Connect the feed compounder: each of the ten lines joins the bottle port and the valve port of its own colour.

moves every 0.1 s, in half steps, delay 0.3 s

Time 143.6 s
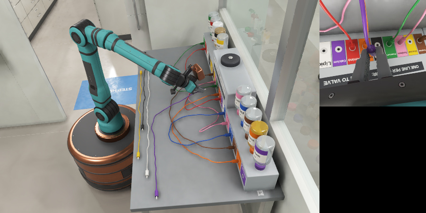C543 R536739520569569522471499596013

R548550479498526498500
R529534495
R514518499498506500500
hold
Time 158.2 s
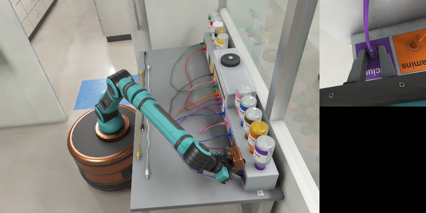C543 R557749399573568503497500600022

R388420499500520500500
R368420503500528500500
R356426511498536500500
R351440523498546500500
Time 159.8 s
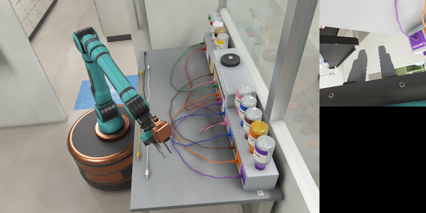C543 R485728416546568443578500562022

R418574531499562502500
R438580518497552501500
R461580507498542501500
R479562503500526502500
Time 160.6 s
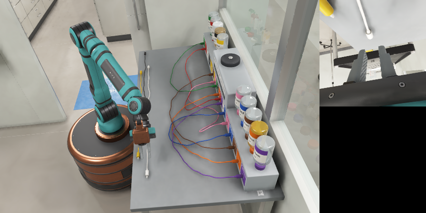C543 R459748426504568427600500505022

hold
hold
R498502494
R499508484
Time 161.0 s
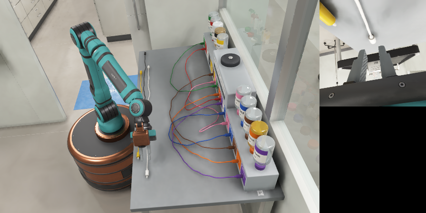C543 R459750426503568427600500504022

R499518470
R499526460
R500534456500502500500
R502538458
R501536468
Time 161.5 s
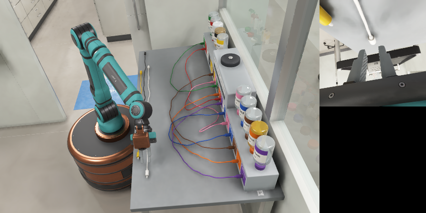C543 R459752422503568427600500504022

R499528478
R498516490
R498508496
hold
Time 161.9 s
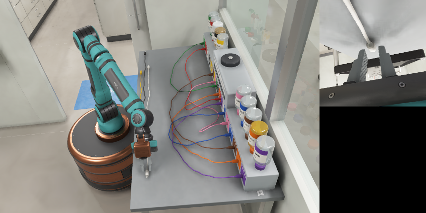C543 R459758416502568427600500503022

hold
hold
R498496502500500500478
hold
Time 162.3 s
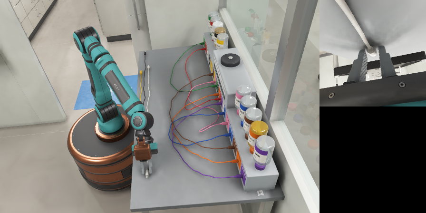C543 R459760415502568427600500503022

hold
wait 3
R502480502500498500500
R508462504500496500500
R526432509500486500500
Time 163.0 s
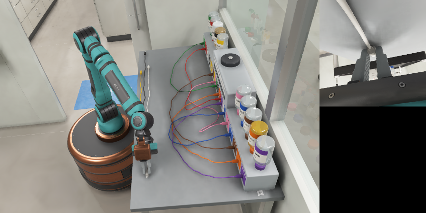C543 R459760415502568427600500503013

R547412518500476500500
R585406530500460500500
R617414542498448500500
R644434554498438498500
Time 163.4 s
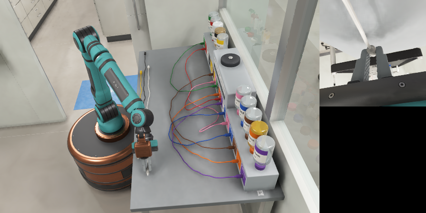C543 R462753416505568427600500507013

R658454563498434498500
R665472571501432498500
R667482579501432498500
R659490593501432498500
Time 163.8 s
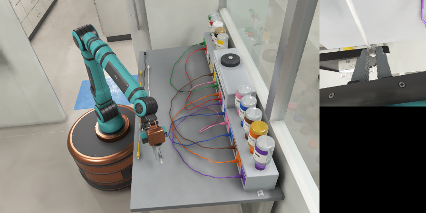C543 R480741422524568431594501533013

R649492609499434497500
R632494627500436497500
R617494641500438497500
R599496653501442499500
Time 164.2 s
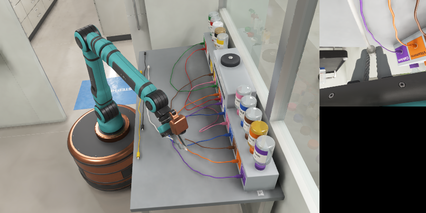C543 R506739435547569444576501565013

R584496662502446499500
R572498670502448499500
R564498675502450499500
R560502675502450499500
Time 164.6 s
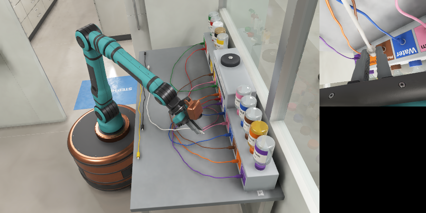C543 R526738459564568464548501588013

R561510669502448499500
R564528639502446499500
R568548605502448500500
R561558563502460500500
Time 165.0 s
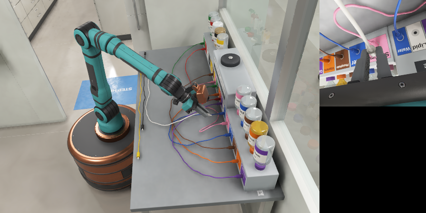C543 R536738486571568483523501597013

R549554534502472500500
R530536515
hold
hold
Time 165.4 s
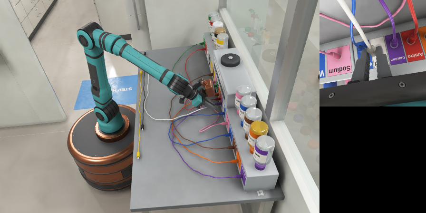C543 R545745498573568499501500600013

hold
hold
R506498502
R512498502
R518498503
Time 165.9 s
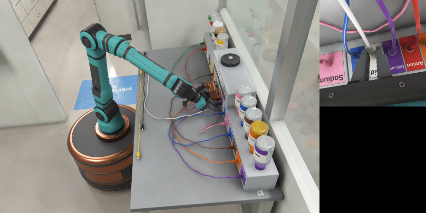C543 R548749500573568503497500600013

R522498503
R524498503
R526498503
R524496503
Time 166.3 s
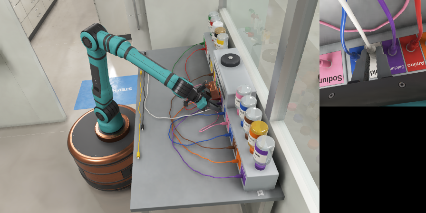C543 R550749500573568503497500600013

R522498503
R518498503
hold
hold
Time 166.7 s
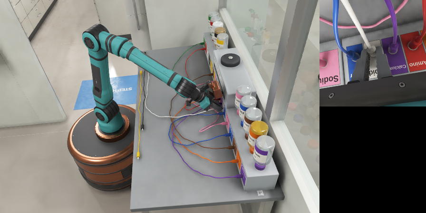C543 R553749500572569503497500600013

R504498502
R498498502
R496498502
hold
R496498502
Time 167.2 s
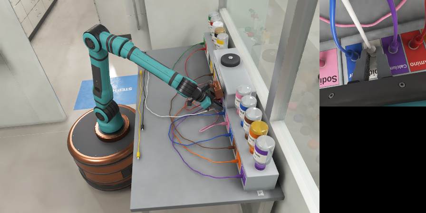C543 R554749500572569503497500600013

hold
hold
R498498502500500500510
R498498502500500500509
